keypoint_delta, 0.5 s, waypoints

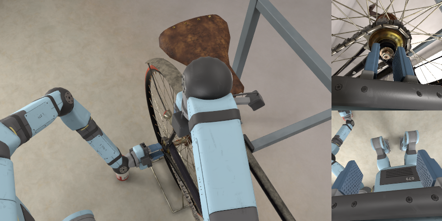R 74 605 347, 0 100 0, 42 0 -91, 94. L 7 1379 732, 91 0 42, -21 -85 48, 26. Camera 1751, 2 83 56, 100 -3 0

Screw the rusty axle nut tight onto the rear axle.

R500500500 L501499499491541521509459481
